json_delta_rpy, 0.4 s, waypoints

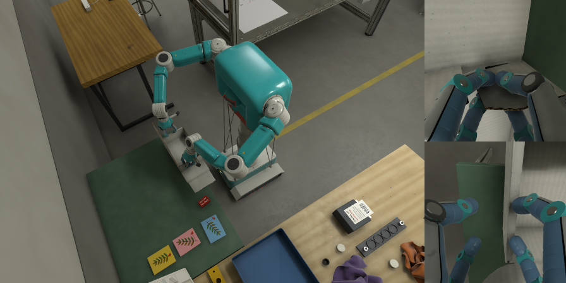R 499 -137 91, 0 0 -100, 67 74 0, 49, tips 0 -31 123, 31 0 124, 0 31 124, -31 0 123. L 502 104 41, 36 0 -93, 62 75 24, 6, tips 0 9 123, 9 0 124, 0 -10 124, -9 0 123. Base. Camera 593 815 1396, -18 -48 -86, -87 49 -9

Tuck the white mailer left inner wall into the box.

{"right": {"position": {"x": -1.5, "y": -5.4, "z": -10.7}, "rotation": {"roll": -0.6, "pitch": 0.2, "yaw": -0.4}, "grip": 0.41, "thumb": {"thumb_x": 0.0, "thumb_y": 0.6, "thumb_z": 0.1}, "index": {"index_x": 1.5, "index_y": 0.0, "index_z": 0.4}, "middle": {"middle_x": 0.0, "middle_y": 2.7, "middle_z": 1.2}, "ring": {"ring_x": 0.5, "ring_y": 0.0, "ring_z": 0.0}}, "left": {"position": {"x": -2.0, "y": 0.4, "z": 5.6}, "grip": 0.26, "thumb": {"thumb_x": 0.0, "thumb_y": 18.0, "thumb_z": -0.2}, "index": {"index_x": 19.6, "index_y": 0.0, "index_z": -1.3}, "middle": {"middle_x": 0.0, "middle_y": -17.7, "middle_z": -0.2}, "ring": {"ring_x": -18.8, "ring_y": 0.0, "ring_z": -0.2}}, "base": {"forward": 0.1, "left": 0.0, "turn_left": 0.0}}
